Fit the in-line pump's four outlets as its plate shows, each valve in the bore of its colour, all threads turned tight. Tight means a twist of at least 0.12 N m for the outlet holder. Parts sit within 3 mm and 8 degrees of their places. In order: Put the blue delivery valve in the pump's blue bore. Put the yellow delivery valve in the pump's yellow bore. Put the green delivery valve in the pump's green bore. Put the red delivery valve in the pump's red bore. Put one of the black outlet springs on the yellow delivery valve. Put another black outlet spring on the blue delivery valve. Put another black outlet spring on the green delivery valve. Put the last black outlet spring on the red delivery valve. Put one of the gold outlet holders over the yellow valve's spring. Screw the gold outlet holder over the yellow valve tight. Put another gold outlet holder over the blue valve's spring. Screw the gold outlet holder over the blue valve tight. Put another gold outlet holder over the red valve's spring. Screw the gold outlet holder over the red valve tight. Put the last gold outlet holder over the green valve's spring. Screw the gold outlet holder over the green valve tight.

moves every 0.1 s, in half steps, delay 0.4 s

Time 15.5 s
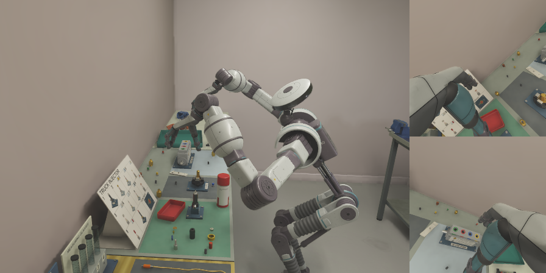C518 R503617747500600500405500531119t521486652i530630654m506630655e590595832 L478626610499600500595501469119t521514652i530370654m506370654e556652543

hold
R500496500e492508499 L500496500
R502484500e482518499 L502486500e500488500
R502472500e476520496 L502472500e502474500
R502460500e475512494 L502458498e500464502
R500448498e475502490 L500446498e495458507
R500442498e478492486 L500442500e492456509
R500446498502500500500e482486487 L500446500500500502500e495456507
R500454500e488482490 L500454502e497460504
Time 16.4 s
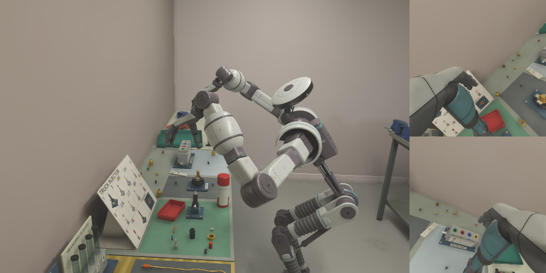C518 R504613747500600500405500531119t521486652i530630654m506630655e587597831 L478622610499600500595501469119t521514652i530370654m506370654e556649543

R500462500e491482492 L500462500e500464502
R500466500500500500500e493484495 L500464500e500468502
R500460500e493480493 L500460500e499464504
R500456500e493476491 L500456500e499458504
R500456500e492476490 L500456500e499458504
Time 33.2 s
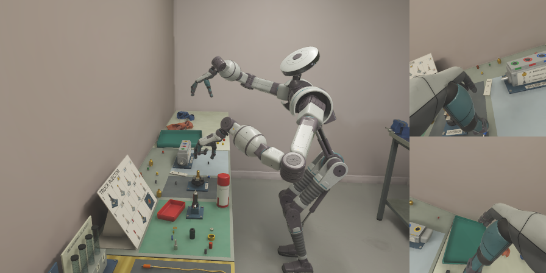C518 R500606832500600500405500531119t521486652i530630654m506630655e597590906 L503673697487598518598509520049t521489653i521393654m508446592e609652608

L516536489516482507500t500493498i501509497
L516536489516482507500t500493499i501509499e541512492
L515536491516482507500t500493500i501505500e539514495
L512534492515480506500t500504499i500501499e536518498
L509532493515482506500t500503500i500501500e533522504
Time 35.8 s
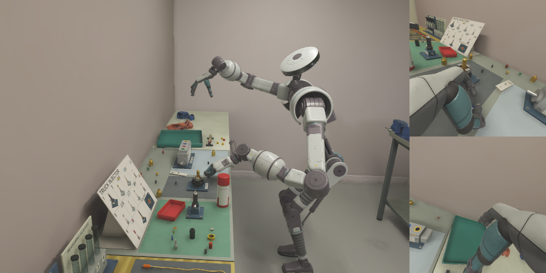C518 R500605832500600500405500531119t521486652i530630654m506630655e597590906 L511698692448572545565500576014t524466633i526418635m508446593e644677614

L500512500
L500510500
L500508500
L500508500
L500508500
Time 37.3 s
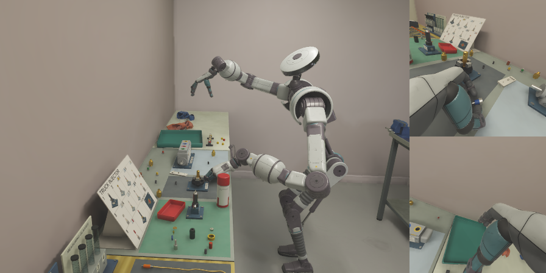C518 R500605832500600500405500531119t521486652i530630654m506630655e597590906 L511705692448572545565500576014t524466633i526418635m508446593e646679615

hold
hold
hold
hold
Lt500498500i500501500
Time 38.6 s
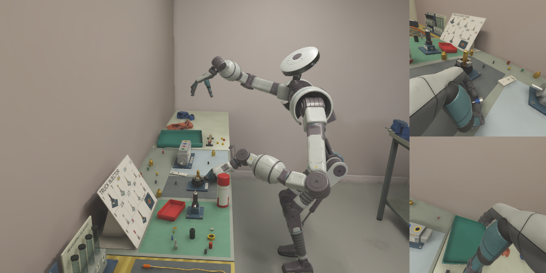C518 R500605832500600500405500531119t521486652i530630654m506630655e597590906 L511706692448572545565500576007t524462633i526423635m508446593e646680616

Lt500496500i501505500
Lt500499499i501502499m500500499
Lt500498498m500500496
hold
L499502502m500500496
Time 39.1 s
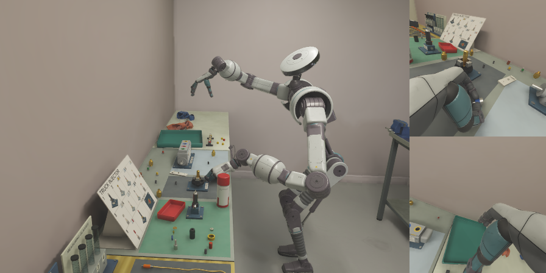C518 R500605832500600500405500531119t521486652i530630654m506630655e597590906 L511706692447572545565500576001t525459634i527429636m508446593e646679616

Lm500500496
L497504501
hold
hold
hold
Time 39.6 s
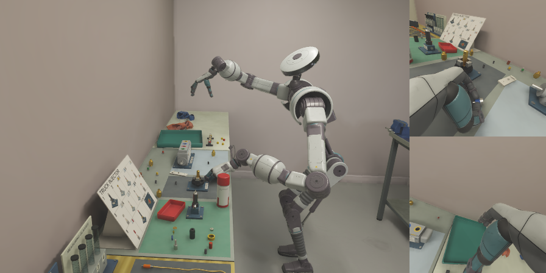C518 R500605832500600500405500531119t521486652i530630654m506630655e597590906 L511706692448572545565500576001t525459633i528430636m508446589e646680616

L499504502i500502498m500500499
hold
Lt500497499i500503498m500499498
Li500504498m500499497
hold
Lm500500498
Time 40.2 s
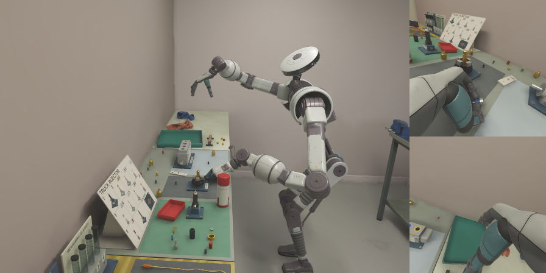C518 R500605832500600500405500531119t521486652i530630654m506630655e597590906 L510706692448572545565500576002t525459633i528429636m508446586e646680616

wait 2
L500500500
L500498500
L497496501
L497492501t500498500i501503499
L500492500m500500501
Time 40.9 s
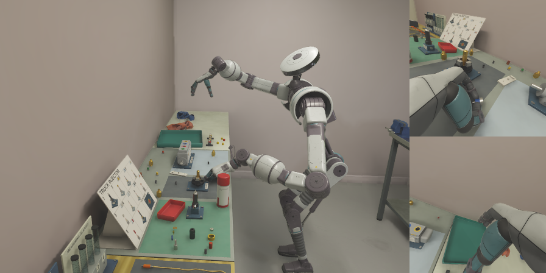C518 R500605832500600500405500531119t521486652i530630654m506630655e597590906 L510706692448572546565500576002t525459633i527429635m508445582e646680616

L502492501i500502499m500500502
L500492500m500501503
L500490500
L500490500
L500488500
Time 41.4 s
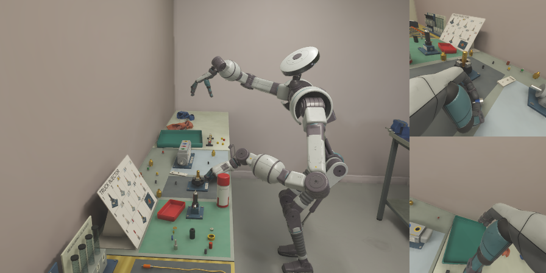C518 R500605832500600500405500531119t521486652i530630654m506630655e597590906 L510705692448572545565500576002t524460634i528430635m508445582e646680616

L500488500
L500488500
L500488500
L498486499492504499500
L497486501480510496500e468474484
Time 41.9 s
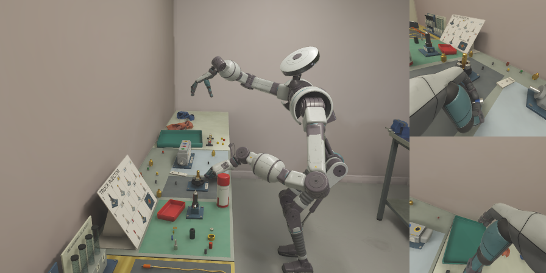C518 R500605832500600500405500531119t521486652i530630654m506630655e597590906 L510702692448572545565500576001t524459634i527430635m508446585e645679616

L497484503471514492500
L496484505465516489500
L496482505465516489500
L496482505465516489500
L495482507467516490500
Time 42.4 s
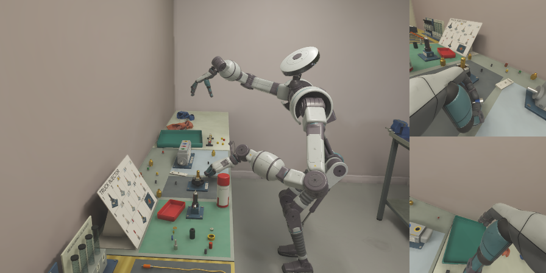C518 R500605832500600500405500531119t521486652i530630654m506630655e597590906 L510699692449575542568504574001t524459634i527430635m508446585e642677614

L494482508467516490500e450480500
L492484508465516489500e448482504
L492484509465516491500e450486509
L491488511467516490500e452492514
L488490512467516490500e452492516
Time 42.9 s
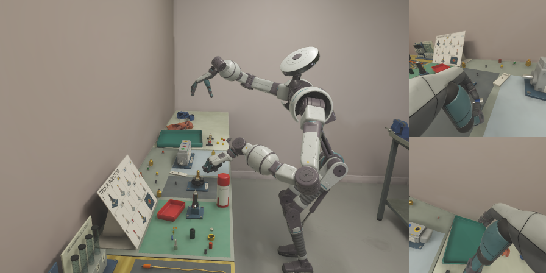C518 R500605832500600501405500531119t521486652i530630654m506630655e597590906 L510696693461589524578518561001t524459634i527430635m508446585e630671612

L489496510465516489500
L489500510465516491500
L492508509467516490500
L493510510467516490500
L497510507467516490500
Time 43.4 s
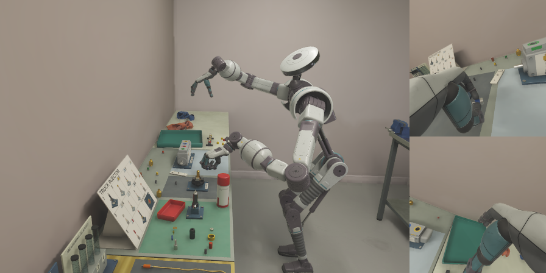C518 R500606832500600501405500531119t521486652i530630654m506630655e597590906 L508693694471596500587526542001t524459634i527430635m508446585e617668615

L498512505466516492500
L498510505466516492500e468492512
L499512506465516489500e468492512
L499510506467516490500e470492513
L499510506467514490500e474494515
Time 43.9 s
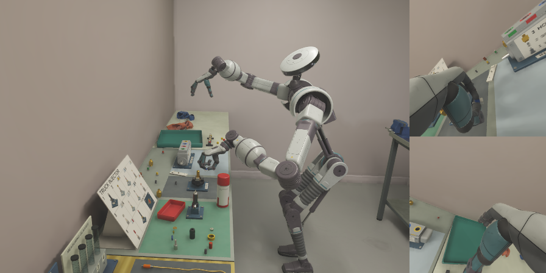C518 R500605832500600501405500531119t521486652i530630654m506630655e597590906 L506694695477594475594528521001t524459634i527430635m508446585e608667619

L500510504466516492500
L500510504466516492500
L500512504465516489500
L500510504465514489500
L500508504467516490500
